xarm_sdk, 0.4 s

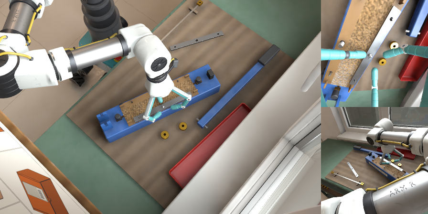R 563 -289 67, 16 -9 -98, 85 -49 19, 40, tips 0 -26 168, 23 13 167, -23 13 167. Base. Camera 818 -594 1136, -24 27 -93, 82 57 -5
arm.set_servo_cartesian([562.8, -289.2, 67.3, 169.3, 0.2, 60.3])
arm.set_gripper_position(193)
arm.move_thumb(0.0, -26.4, 167.9)
arm.move_index(22.7, 13.3, 167.3)
arm.move_middle(-22.5, 13.4, 167.5)
base.move(0.0, 0.0, 0.0)

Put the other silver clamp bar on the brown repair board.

arm.set_servo_cartesian([562.2, -289.0, 52.0, 169.3, 0.1, 60.3])
arm.set_gripper_position(192)
arm.move_thumb(0.0, -26.8, 168.2)
arm.move_index(22.5, 13.2, 167.2)
arm.move_middle(-22.4, 13.2, 167.2)
base.move(0.1, -0.1, 0.0)
